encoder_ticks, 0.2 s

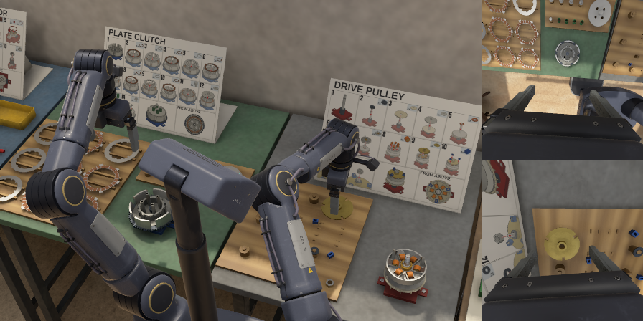R joints -44 71 -73 66 46 78 71, 584 -104 63, -1 -1 -100, -100 -8 1, 104. L joints -15 -5 -21 75 -23 107 -13, 323 392 356, 0 0 -100, 0 -100 0, 110. Torso joints 475. Base. Camera -654 -397 1432, 65 30 -70, 37 -93 -6
1543,2858,1215,2803,2571,2931,2855,104,1876,1987,1815,2898,1787,3265,1903,110,475,0,0,2048

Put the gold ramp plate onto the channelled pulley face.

1547,2860,1220,2799,2574,2927,2854,104,1876,1987,1814,2898,1787,3265,1903,110,475,0,0,2048
